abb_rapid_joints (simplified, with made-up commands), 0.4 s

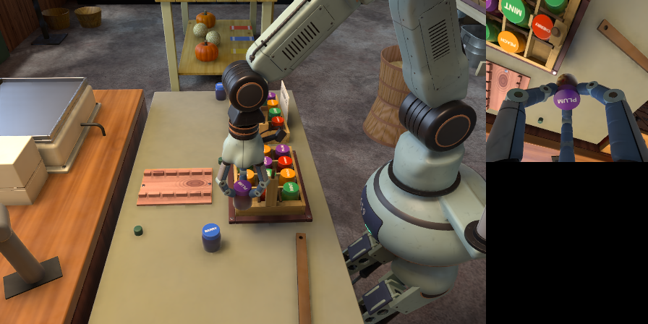R joints -11 12 114 -2 46 -74, 406 82 146, 0 0 -100, 7 100 0, 34, tips 0 -25 146, 22 13 146, -22 13 146. Torso joints 268. Base. Camera 436 700 715, -4 -78 -63, -100 4 1
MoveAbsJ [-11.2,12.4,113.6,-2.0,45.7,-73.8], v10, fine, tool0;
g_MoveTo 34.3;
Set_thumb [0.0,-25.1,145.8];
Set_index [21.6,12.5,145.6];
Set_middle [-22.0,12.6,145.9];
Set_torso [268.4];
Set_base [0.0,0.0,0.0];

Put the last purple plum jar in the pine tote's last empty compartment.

MoveAbsJ [-3.5,10.9,117.8,-0.3,42.7,-65.1], v150, fine, tool0;
g_MoveTo 19.3;
Set_thumb [0.0,-7.1,137.4];
Set_index [-0.4,0.0,133.3];
Set_middle [0.5,-0.9,133.2];
Set_base [0.1,-0.1,0.0];
